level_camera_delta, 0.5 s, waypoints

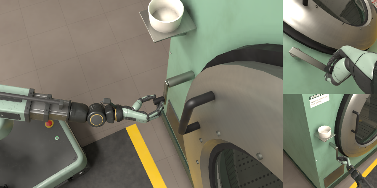R 29 991 442, 71 6 70, 70 11 -71, 22, tips 16 34 122, 22 72 125, 2 71 125, -12 61 122. Camera 1733, -2 90 43, 100 3 0

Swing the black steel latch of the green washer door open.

R477501485492490496516t500487501i500506500m501507500r500510500
